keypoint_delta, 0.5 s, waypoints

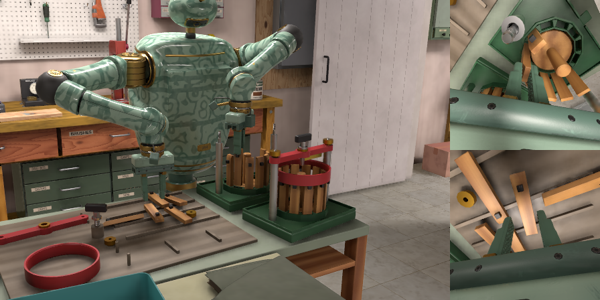R -199 493 1316, 0 100 -1, -91 -1 -41, 38. L 47 396 1462, -1 100 0, 44 0 90, 11. Base. Camera 570, 0 26 96, 100 -1 0

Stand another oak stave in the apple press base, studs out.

R492540514502499499502499499 L501515501496499490505500510 B500500500
